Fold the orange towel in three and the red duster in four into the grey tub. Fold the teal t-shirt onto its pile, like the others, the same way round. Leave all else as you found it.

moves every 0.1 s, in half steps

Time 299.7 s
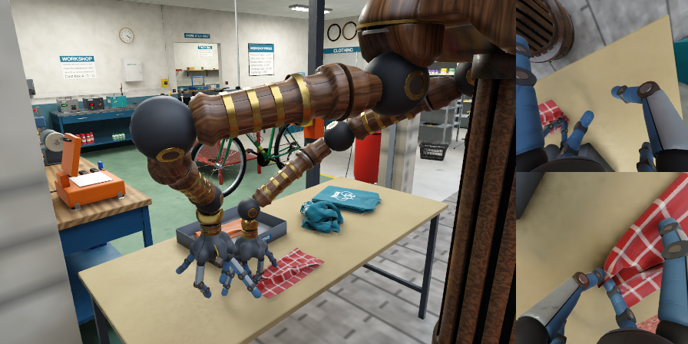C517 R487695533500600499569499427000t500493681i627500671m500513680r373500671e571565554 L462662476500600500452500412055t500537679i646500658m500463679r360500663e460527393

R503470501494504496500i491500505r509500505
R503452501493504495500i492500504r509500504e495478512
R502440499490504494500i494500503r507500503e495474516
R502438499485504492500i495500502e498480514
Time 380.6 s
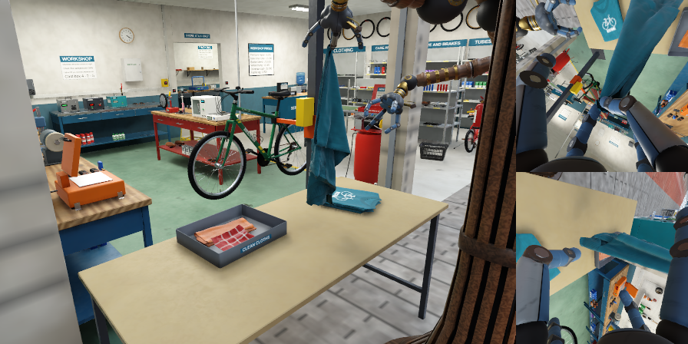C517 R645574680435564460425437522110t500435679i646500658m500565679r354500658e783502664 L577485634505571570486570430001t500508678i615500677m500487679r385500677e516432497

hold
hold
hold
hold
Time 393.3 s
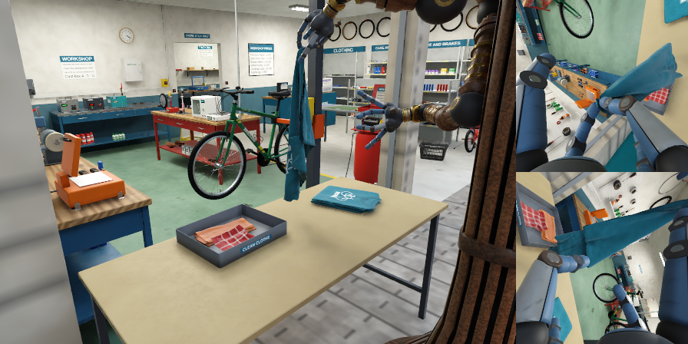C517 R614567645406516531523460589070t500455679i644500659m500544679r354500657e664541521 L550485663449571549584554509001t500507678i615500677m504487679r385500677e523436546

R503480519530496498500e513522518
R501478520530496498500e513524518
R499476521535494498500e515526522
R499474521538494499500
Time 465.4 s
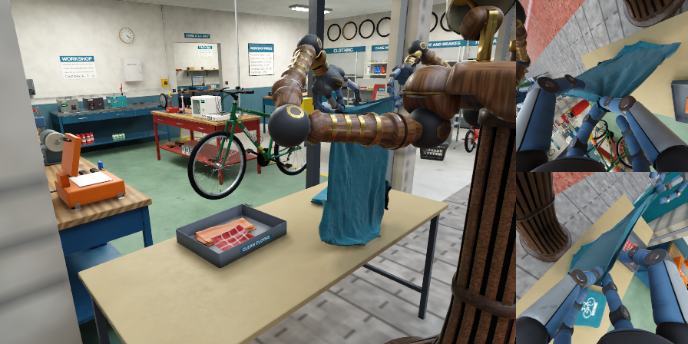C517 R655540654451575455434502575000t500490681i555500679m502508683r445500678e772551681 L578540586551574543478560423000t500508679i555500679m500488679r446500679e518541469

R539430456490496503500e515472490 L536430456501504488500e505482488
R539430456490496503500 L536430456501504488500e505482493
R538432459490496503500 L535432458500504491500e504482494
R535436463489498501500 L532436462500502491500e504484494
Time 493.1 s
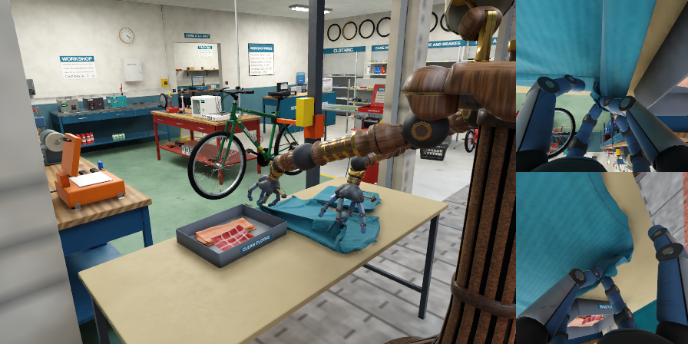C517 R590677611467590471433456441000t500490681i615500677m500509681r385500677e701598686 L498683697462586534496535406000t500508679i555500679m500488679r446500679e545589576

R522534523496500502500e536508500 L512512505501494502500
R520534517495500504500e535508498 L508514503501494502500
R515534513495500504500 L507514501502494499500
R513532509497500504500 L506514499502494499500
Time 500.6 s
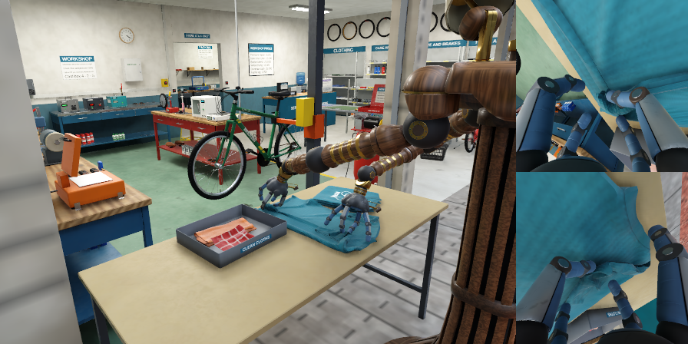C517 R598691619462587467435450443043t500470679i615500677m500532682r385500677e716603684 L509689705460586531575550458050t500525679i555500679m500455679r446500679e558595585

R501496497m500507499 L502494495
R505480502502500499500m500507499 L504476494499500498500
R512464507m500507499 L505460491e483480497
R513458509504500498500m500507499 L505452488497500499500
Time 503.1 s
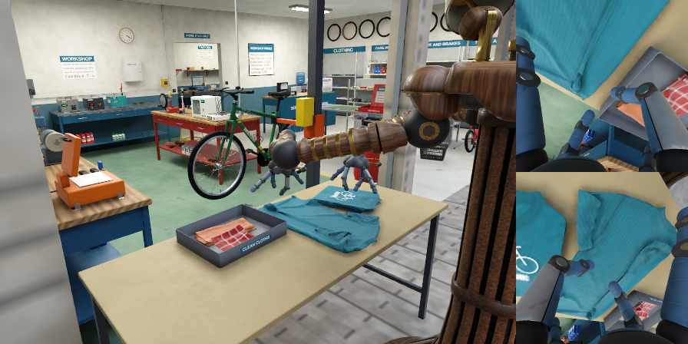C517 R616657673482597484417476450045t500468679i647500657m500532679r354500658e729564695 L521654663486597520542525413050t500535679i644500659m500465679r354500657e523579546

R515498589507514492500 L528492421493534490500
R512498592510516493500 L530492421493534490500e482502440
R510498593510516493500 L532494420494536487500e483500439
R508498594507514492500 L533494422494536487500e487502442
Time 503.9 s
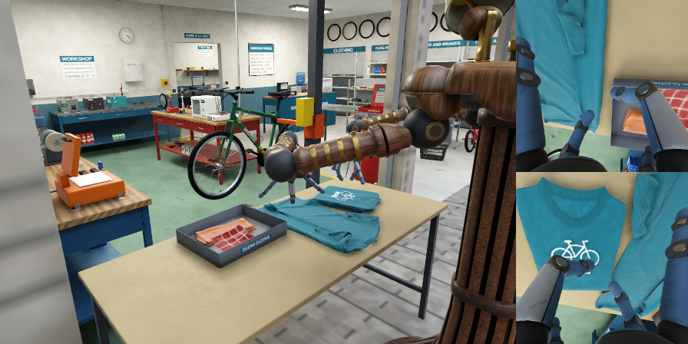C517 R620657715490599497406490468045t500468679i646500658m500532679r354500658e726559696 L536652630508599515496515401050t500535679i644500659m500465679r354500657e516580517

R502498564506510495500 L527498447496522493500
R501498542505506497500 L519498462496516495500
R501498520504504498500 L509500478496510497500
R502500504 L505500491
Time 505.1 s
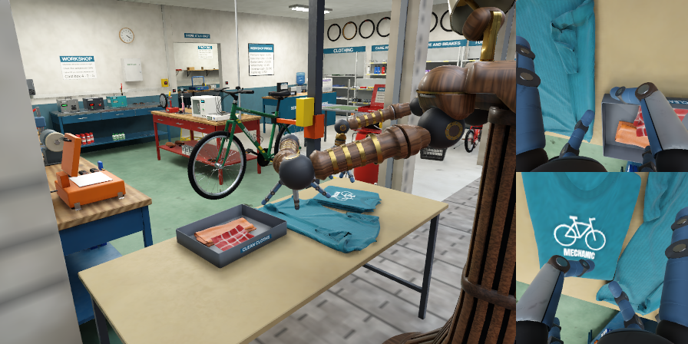C517 R605657722493600499409493459045t500468679i646500658m500532679r354500658e713559708 L538652611511599513499513401050t500535679i644500659m500465679r354500657e527580500

B499451565
B500451566
B500455562
B500462554
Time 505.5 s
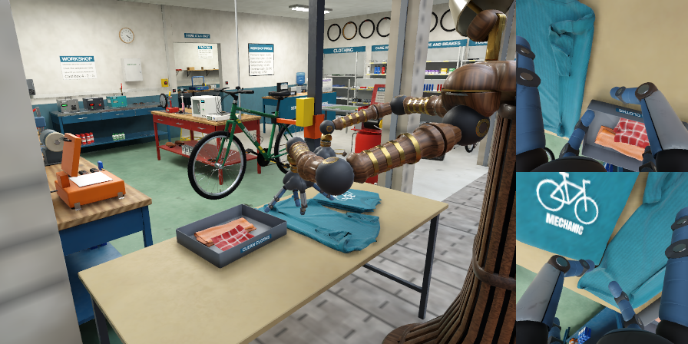C517 R584657719493600497418493443045t500468679i646500658m500532679r354500658e692559725 L541651597508599515519513403050t500535679i644500659m500465679r354500657e552580485

B499471542
B499481528
hold
R502496495501500502500
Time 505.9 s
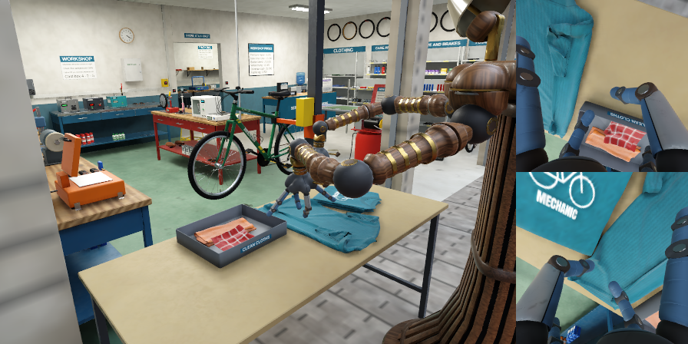C517 R577657716494600497423493437045t500468679i646500658m500532679r354500658e681559731 L542651591507599515525513404050t500535679i644500659m500465679r354500657e564581479

hold
R501498497
hold
hold
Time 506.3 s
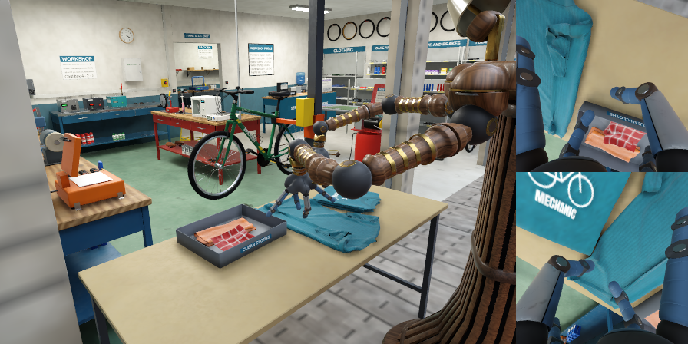C517 R576657715493600497423493437045t500468679i646500658m500532679r354500658e682559730 L541652591507599515525513404050t500535679i644500659m500465679r354500657e563580479

hold
hold
hold
hold
R504500505500502500500 L520500513500504500500
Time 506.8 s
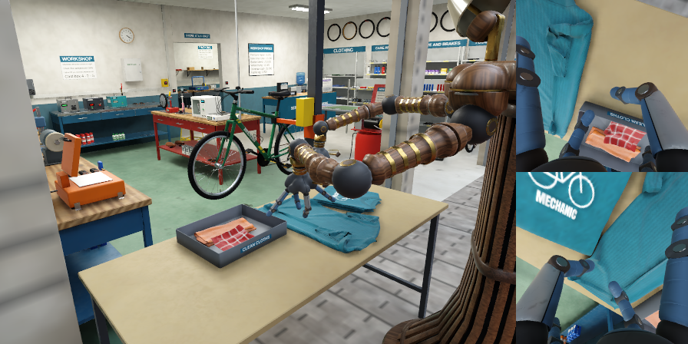C517 R577657715493600497423493437045t500468679i646500658m500532679r354500658e682559730 L542652591507599515525513404050t500535679i644500659m500465679r354500657e563580479

R508500512502504499500 L541500529498508501500
R510502520502506499500 L560502544497512504500
R510506524502506499500 L571504554497516504500e484502554
R508508525502506499500 L578506560498516501500e483500564
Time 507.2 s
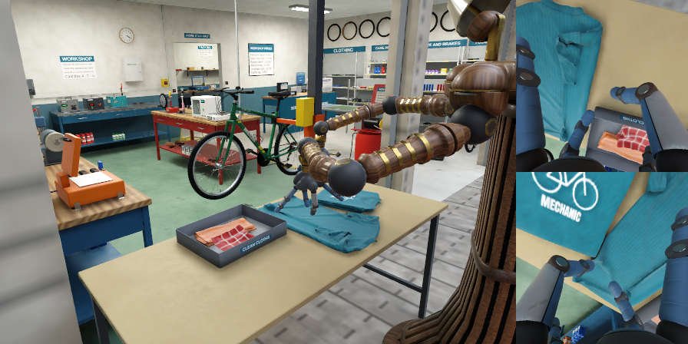C517 R578658719494600499420494440045t500468679i646500658m500532679r354500658e683559731 L553652600507599513516512402050t500535679i644500659m500465679r354500657e561581487

R505506524504506498500 L577506558498516501500
R503506523504508498500 L577508556498518501500
R502506521504508498500 L577510556496516502500
R501508520504506498500 L577512556496516502500e492506580
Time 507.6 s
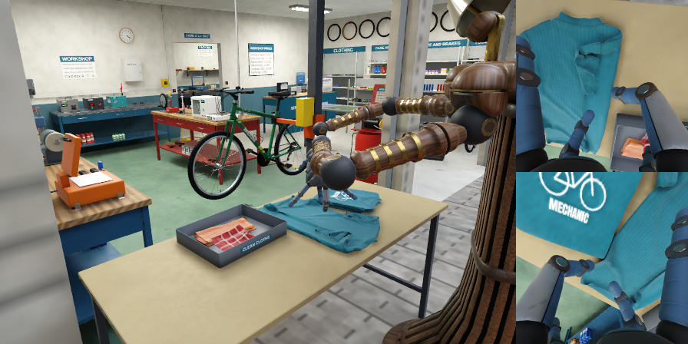C517 R579660725495600501417496445045t500468679i646500658m500532679r354500658e683560731 L570655613507599510504509401050t500535679i644500659m500465679r354500657e558582502

R498510519502506499500 L577512556499516503500e496504578
R494512519502508499500 L576512554499516503500e499506579
R493512517504508498500 L576514554498518501500e502510581
R490510516504506498500 L576514554498516501500e507512583
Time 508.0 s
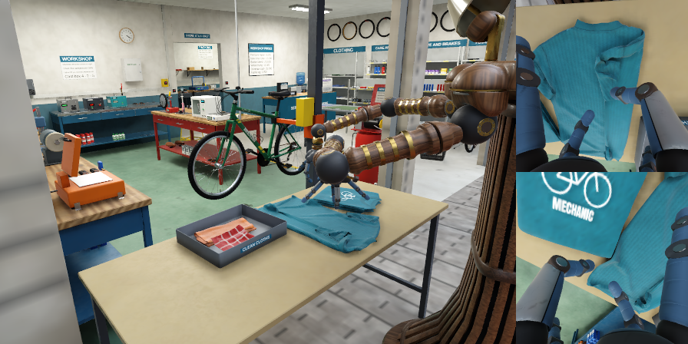C517 R578663730496600503414498449045t500468679i646500658m500532679r354500658e681562730 L587658626506600507491507401050t500535679i644500659m500465679r354500657e558583520

R487510515503504501500 L576514554498514501500e511512581
R485512514503504501500 L575516552501512502500e515512580
R483512515503504501500 L575518552501512502500e518514578
R481514516 L574520551501510502500e523516578
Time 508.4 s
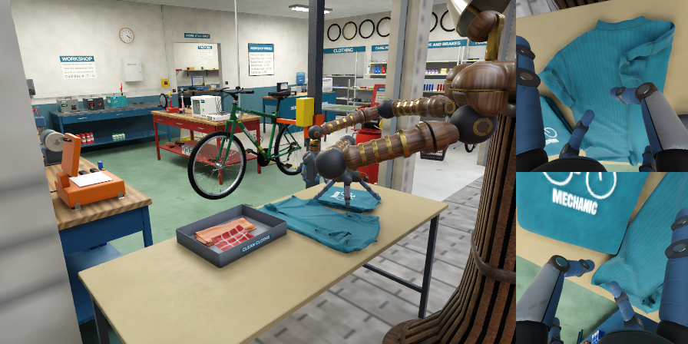C517 R574666734497600504412499452045t500468679i646500658m500532679r354500658e676564728 L603662639506600505481506402050t500535679i644500659m500465679r354500657e561586538

R481516516501502502500 L574524551501510502500e527518578
R478518515 L574526551501510502500e529516577
R477518516503502501500 L577528552501510502500e533516577
R477518516503504501500 L574528551501510502500e539518575
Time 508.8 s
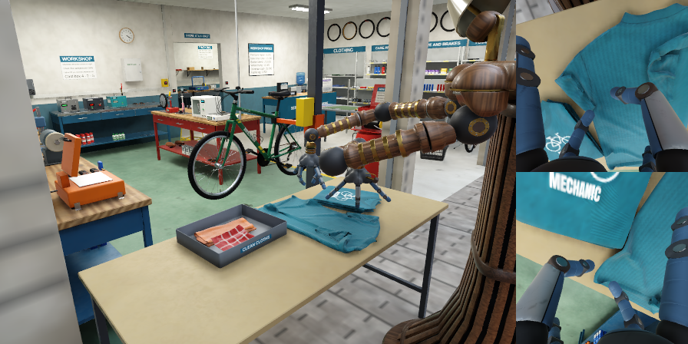C517 R569671739496600504412499453045t500468679i646500658m500532679r354500658e671568725 L620668651505600504473505404050t500535679i644500659m500465679r354500657e568589556

R474518515 L573530549501510502500e542518571
R474518515501502502500 L567530545503508501500e541516565
R477516511503502501500 L560526540503508501500
R481512507503502501500 L546518531
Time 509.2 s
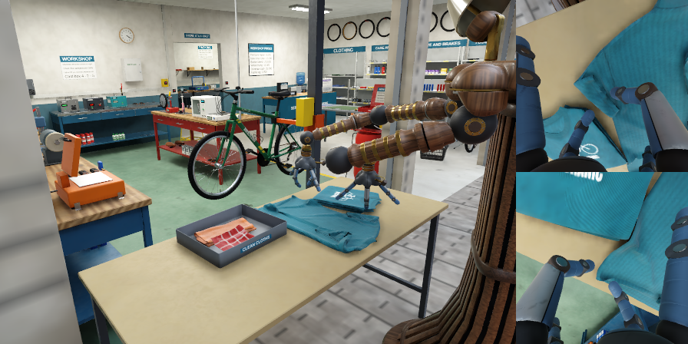C517 R563675743496600504411499455045t500468679i646500658m500532679r354500658e664571721 L635675661504600503467504406050t500535679i644500659m500465679r354500657e577592571

R486508503 L534514519500504500500
L517506507
R499498498 L507500501
L501498497
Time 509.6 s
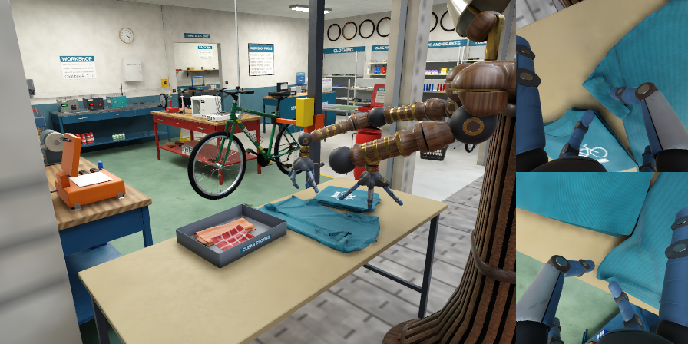C517 R561677744496600505411499455045t500468679i646500658m500532679r354500658e662573719 L639677664504600503465504406050t500535679i644500659m500465679r354500657e580593576

R501496497
hold
hold
R501496497 L499498498
R501494497
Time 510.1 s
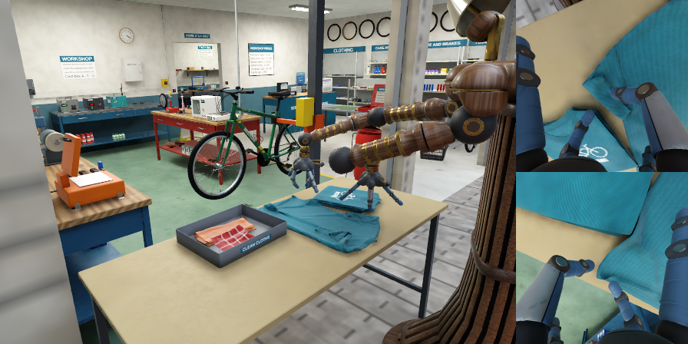C517 R561677744496600505411498455045t500468679i646500658m500532679r354500658e662573719 L639677664504600503465504406050t500535679i644500659m500465679r354500657e580593575

L499500498
hold
hold
hold
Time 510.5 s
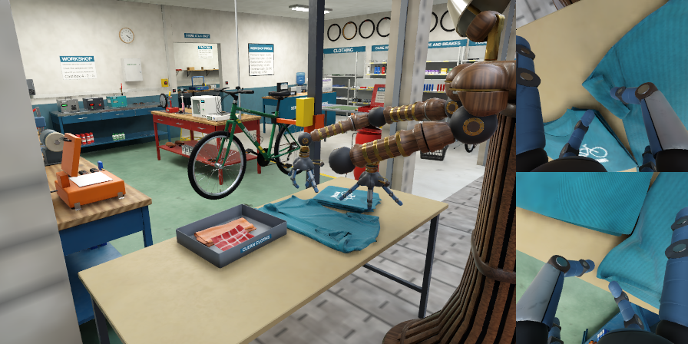C517 R561677744496600505411498455045t500468679i646500658m500532679r354500658e662573719 L639677664504600503465504406050t500535679i644500659m500465679r354500657e580594575

R496506497t500502499m500497499 L506504499499500503500t500498499m500502499
R491514495498498501500t500508496i498500502m500489495r504500503 L513514503497502504500t500491496i499500500m500511495r502500502
R487524495496496500500t500503499i500500499m500496499r500500501 L516524505495502504500t500497500i502500498m500502500r501500500
R485530496495496498500t500507497i498500502m500489495r504500504 L517528507494502505500t500495498i501500499m500508497r501500501
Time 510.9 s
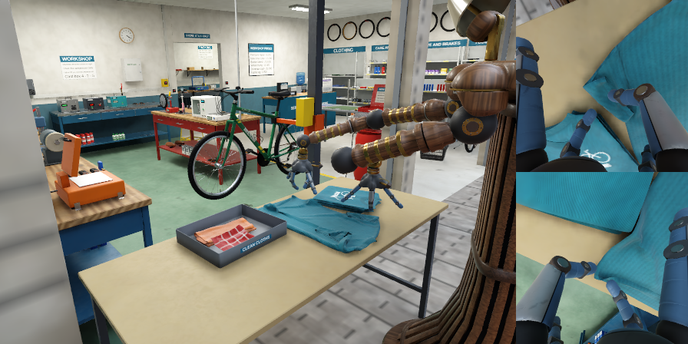C517 R558681744496600502411498454033t500472677i644500660m500525676r356500659e658576716 L641681666501600500464501407039t500530678i642500661m500471677r356500660e583594579

R487534495495496498500t500511495i495500504m500484492r506500505 L516532505492502506500t500487494i500500499m500519491r503500503e532504538
R488532495496496500500t500498501i503500497m500502501r499500499 L515532504492502506500t500499500i504500497m500501500r497500497e530502534
R494534496t500493504m500511506r496500496 L513532503494500505500t500495498i501500499m500508497r500500499e528510524
R498532496498498501500m500514507 L509532500t500509505i508500493m500487507r497500497e520514514
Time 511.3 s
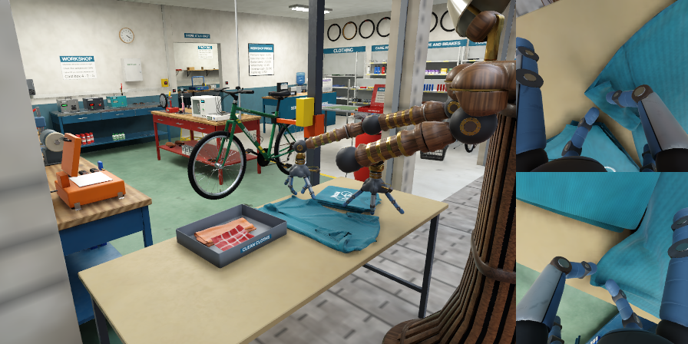C517 R556689743497600499413496452034t500472678i644500659m500525677r356500659e651582709 L644689667497600494463494407024t500523675i641500662m500480674r357500660e589596585

R497530495 L506532499i505500496
R497526495 L504528500t500507503
R501522493 L504522498r499500499
R503514496 L501514497
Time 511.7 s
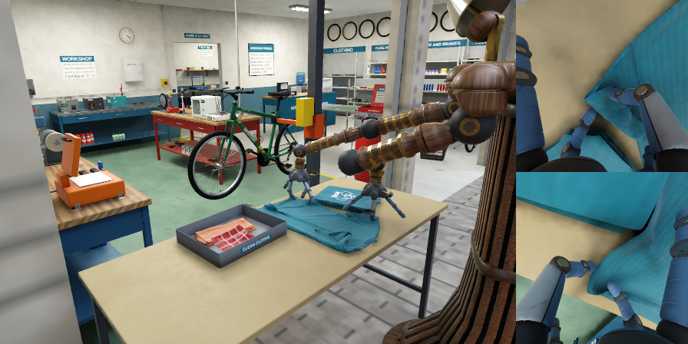C517 R555695743497600498413496451040t500470679i646500658m500529679r354500657e647587704 L644695667497600494463494407041t500531679i646500658m500470679r355500658e592599586

L501506497
R505500496 L501502497
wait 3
L501500497
hold
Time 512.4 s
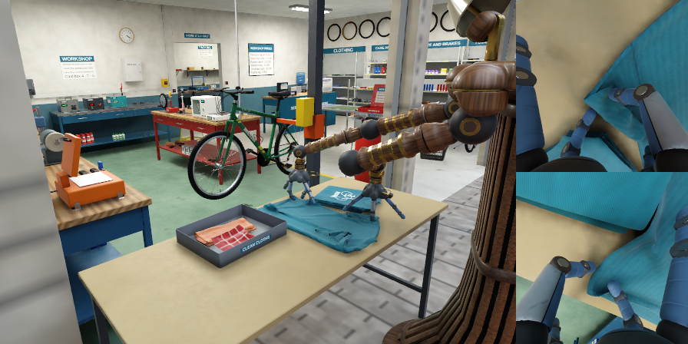C517 R555696743497600498413496451039t500471678i646500658m500529679r354500657e647587703 L644696667497600494463494407041t500531679i646500658m500469679r354500657e592600586

Rt500499501 L501500497
R503500496 L501502497
Rm499501500
Rt500498501
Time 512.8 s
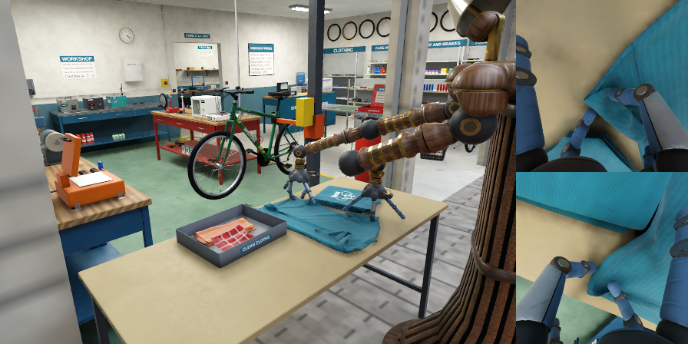C517 R555696743497600498413496451039t500471679i646500658m500529679r354500657e646587703 L644696667497600495463494407041t500531679i646500658m500470679r354500657e592600586

L501502497
R504500494
Rt500497501 L501502497t500500501m500499500
R504500494500500500500
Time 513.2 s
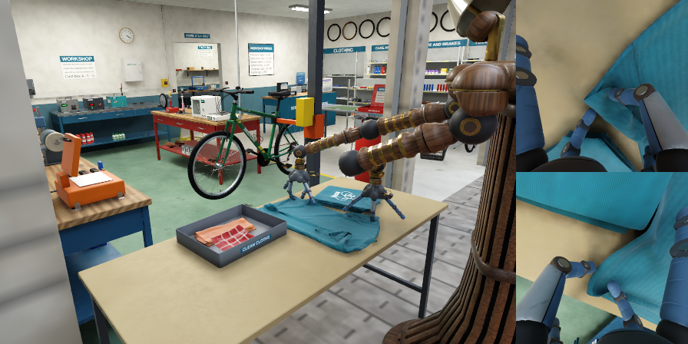C517 R555696743497600498413496451039t500471679i646500658m500530679r354500657e646587703 L644696667497600495463494407041t500531679i646500658m500470679r354500657e592600586

hold
Rm500500501 Lt500501500
Rt500501501m500498501 Lt500497500m500502500
R502500495t500504500m500496500 L500502496t500495500m500504500
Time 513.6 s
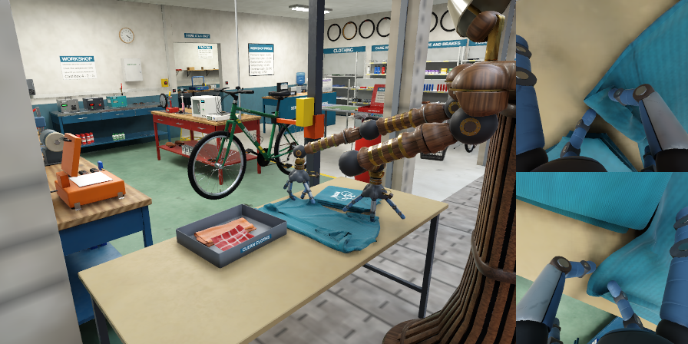C517 R555696743497600499413497451039t500471679i646500658m500529679r354500657e646587703 L644696667497600494463494407041t500530679i646500658m500470678r354500657e592600586

R498500492t500505500m500495500 L498502492
R497500490t500505500m500494500 L497502490t500495500m500504500
R497498490t500504500 L498502492t500495500m500504500
R497498490t500504500m501495500 L498502492t500496500m500504500
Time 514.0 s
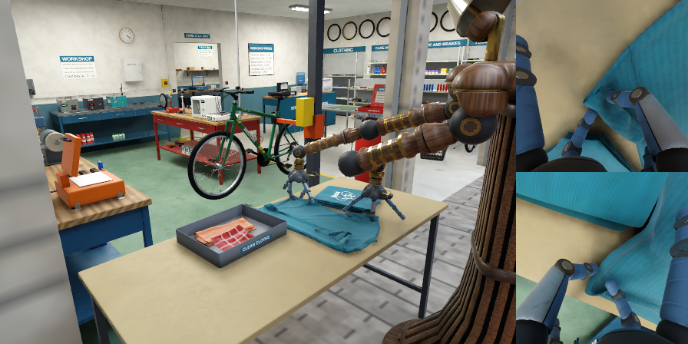C517 R554696743497600498413497451026t500477679i646500658m499523679r354500657e645588702 L644696666497600494463494407029t500523679i646500658m500474679r354500657e592600585

R498500492t500505500m501495500 L498502492t500496500m500504500
R498500492t500504500m501496500 L497500490t500496500m500504500
R497500490t500504500m500496500 L497500490t500496500m500505500
R497500490t500504500m500496500 L498502492t500496501m500505500
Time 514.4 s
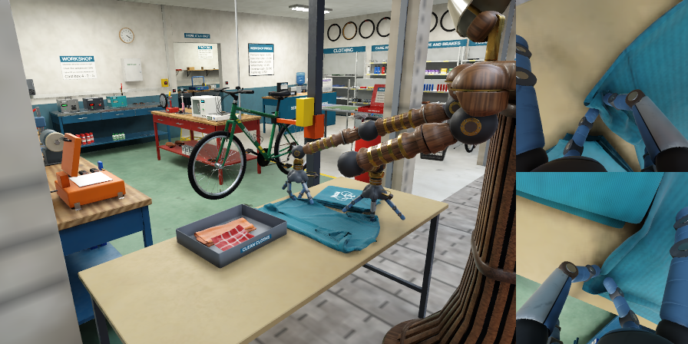C517 R553696742497600498413496451015t500482678i646500658m500517678r354500657e643588699 L643696664497600494463494407018t500517678i646500658m500479679r354500657e590600584

R499498489t500504501m500496501 L498502492t500497501m500505500
R500498491t500504501m500497501 L497502490t500496501m500505500
R498500492t500504500m500496500 L497502490t500496501m500506500
R498500492t500505500m500496501 L498502492t500496501m500506500
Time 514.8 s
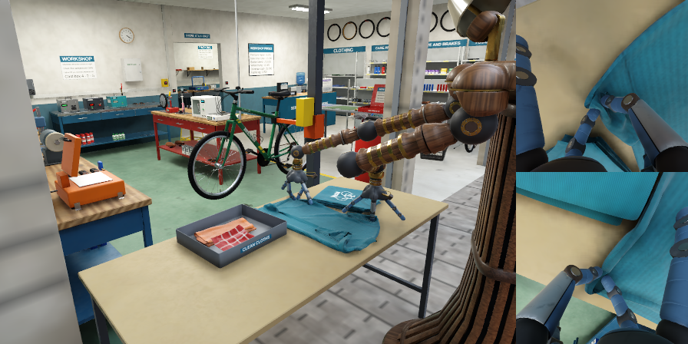C517 R551696742497600498413496451004t500488679i646500658m500511678r354500657e641588697 L643696663497600494463494407007t500511679i646500658m500484680r354500657e590600582

R499500489t500505500m500496501 L498502492t500496500m500507499
Rt500505500m500496501 Lt500495500m500508499
Rt500507499m500494501 Lt500494500m500504498
R504502494t500504498 Lt500493496i499500501m500513493r501500501
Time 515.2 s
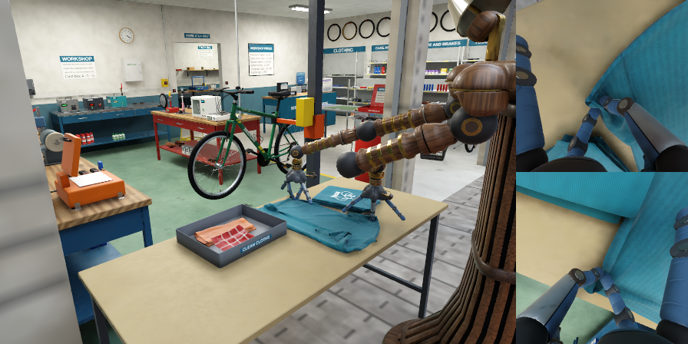C517 R551696741497600498413496451000t500490681i646500658m501508680r354500657e640588696 L643695663497600495463494407003t500508681i646500658m500485682r354500657e589600582

Rt500516491i497500503m499480489r504500503 Lt500480487i496500504m500531480r505500504
Rt500526482i492500506m499465475r506500505 Lt500471478i493500506m500545466r508500506
Rt500534475m499456463r508500506 Lt500469477i491500507m500548462r508500506
Ri492500506r508500506 Li490500507r508500506
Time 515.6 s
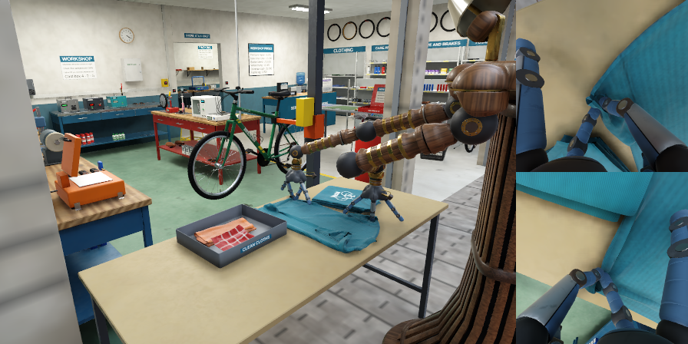C517 R550696741497600498413496451000t500492680i639500663m501504680r359500662e639588696 L642696662497600495463494407001t500506679i638500665m500486681r361500663e589600582

Rt500533476i492500506r508500506 Li493500505r508500506
Ri492500505r508500505 Lr508500505
R508502494i492500505r508500505 L500502496i501500499r508500505
R507496492i492500505r508500505 L499496494501502497500r508500505
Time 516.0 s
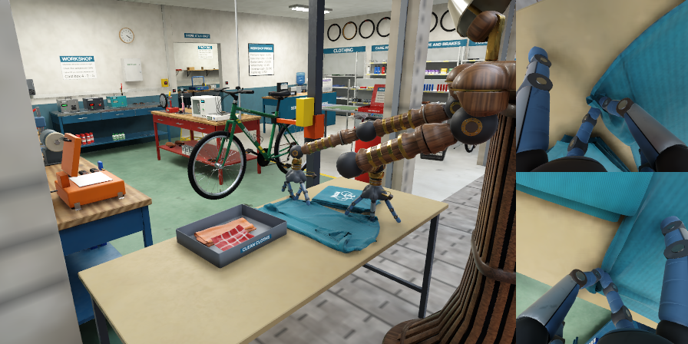C517 R550696741497600498413496451000t500492680i630500669m501504680r369500668e639588696 L642696662497600495463494407000t500506679i627500673m500486681r370500669e589600582

R507488492501498502500i492500505r507500504 L497486495503506496500r507500504
R507478492500498504500i492500505r506500504 L495474494505508496500i504500497r507500504
R507468492i491500504r506500504 L496466493506508495500r507500504
R507466492497498504500i493500503r506500503 L496464491508508494500i505500497r506500503
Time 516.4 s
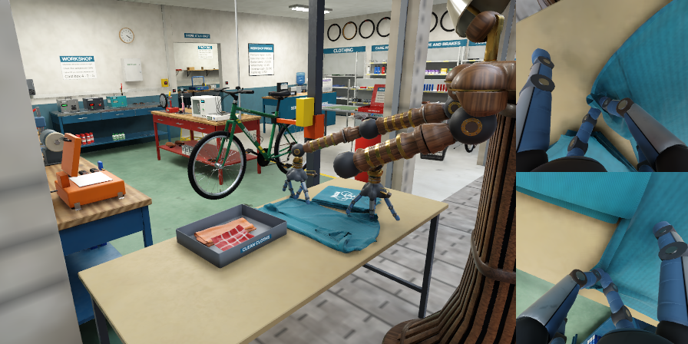C517 R551692740495600498413495451000t500492680i620500675m501505680r377500673e646586704 L642691662500600498458498409000t500506679i624500674m500486681r379500674e585599578

R505468491498496505500i495500502r507500504 L494466492508508494500r506500503
R504470494r506500503 L492470493506506495500e480486483
R504476494499498503500 L495474494505506496500
R504482494t500511494i505500498m499487490r496500498 L497480495504506498500
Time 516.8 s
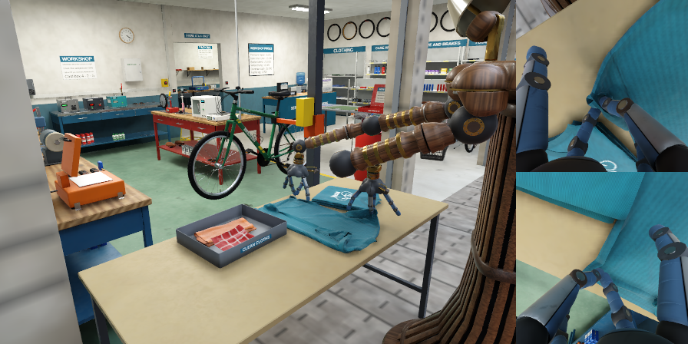C517 R551686739492600498415492449000t500492680i616500677m501505680r384500677e651583709 L640684661504600503453505412000t500506679i629500671m500486681r384500677e580596573

R505486496i510500495r490500495 L500486496504504498500
R503490496t500510494i504500498m499489491r496500498
Rt500509494i491500504m499488491r509500504
Rt500506495i491500504m499490493r509500504 L501498497
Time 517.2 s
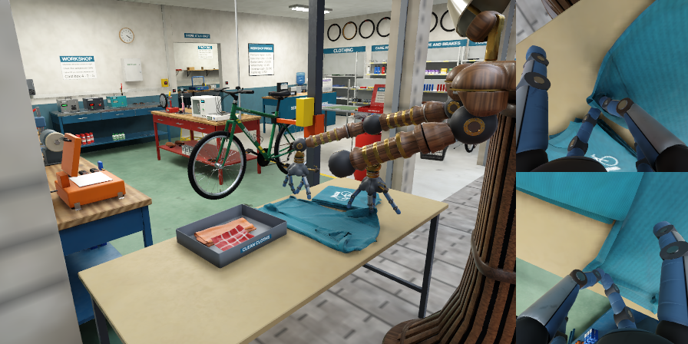C517 R551685739492600497415491449000t500493679i620500675m501508680r380500675e652582710 L640683661505600504452506413000t500506679i629500671m500486681r384500677e579596572

Rt500505496i491500504m499491494r509500504
Rt500502498i491500503m499496497r508500503
Ri503500499r497500499
Rt500502498i512500495r489500495
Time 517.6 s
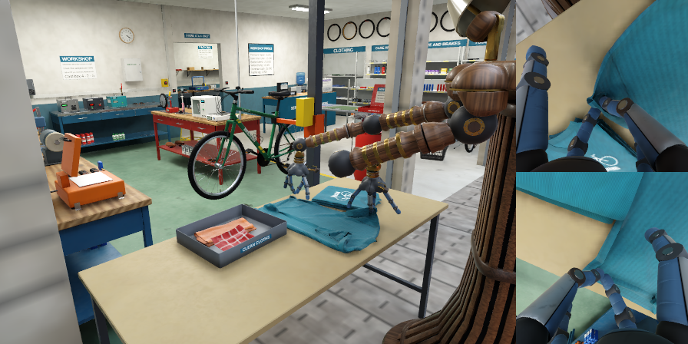C517 R551685739492600497415491449000t500492678i610500679m501508679r389500679e652582710 L640683661505600504452506412000t500506679i629500671m500486681r384500677e579596572

Ri516500493r484500493
Ri513500493m499496497r487500493
Ri509500495r491500495
Rt500502499
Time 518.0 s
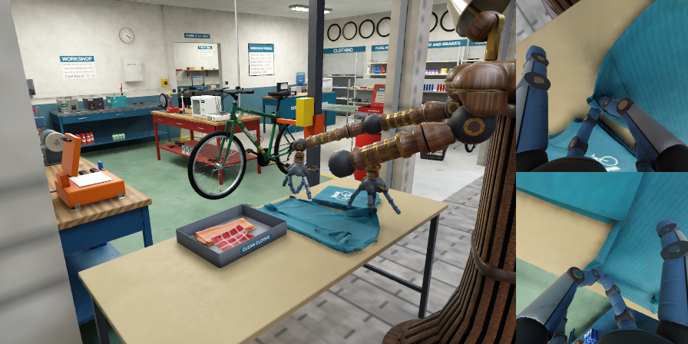C517 R551685739492600497415491449000t500492678i627500671m501508678r373500671e652582710 L640683661505600504452506412000t500506679i629500671m500486681r384500677e579596572

Ri504500498r497500498
Rr498500499
Rr498500499
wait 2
R505498496t500498500i502500499m499500499r498500499
R504498494500498500500t500485501i508500494m499514501r493500495
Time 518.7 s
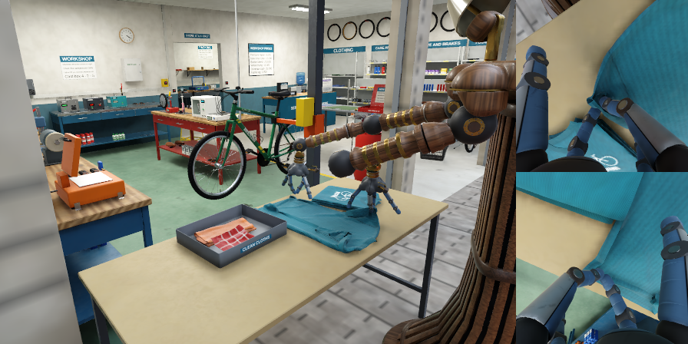C517 R551685739492600497415491449000t500491678i632500669m501508678r368500669e653582710 L640683661505600504452506412000t500506679i629500671m500486681r384500677e579596572

R505498493t500476502i512500490m500528502r488500490
R505498493t500477500i512500490m500529501r489500491
R506498495501498497500t500483499m500519500r492500493
R508498494
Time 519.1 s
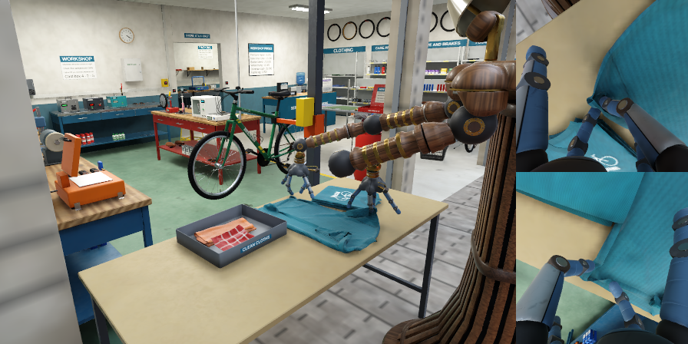C517 R552685739493600497415492447050t500466679i645500659m500535679r356500659e653582710 L640683661505600504452506412000t500506679i629500671m500486681r384500677e579596572

R505498493t500497500m500502500
R505498493502498499500r499500499
R507498492501498497500
Rt500501500m500499500
